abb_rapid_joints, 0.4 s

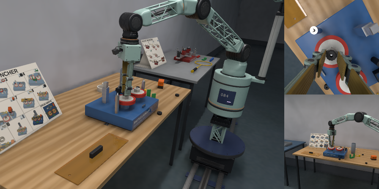R joints 25 61 46 0 73 -165, 983 -441 164, 0 1 -100, -64 -77 -1, 34. Torso joints 39. Base. Camera 1953 96 570, -85 -39 -36, -45 89 9
MoveAbsJ [24.9,60.8,46.2,0.4,73.2,-165.3], vmax, fine, tool0;
g_MoveTo 34.3;
Set_torso [38.7];
Set_base [0.0,0.0,0.0];

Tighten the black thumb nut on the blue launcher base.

MoveAbsJ [25.0,60.5,46.9,0.6,72.5,-130.9], vmax, fine, tool0;
g_MoveTo 0.3;
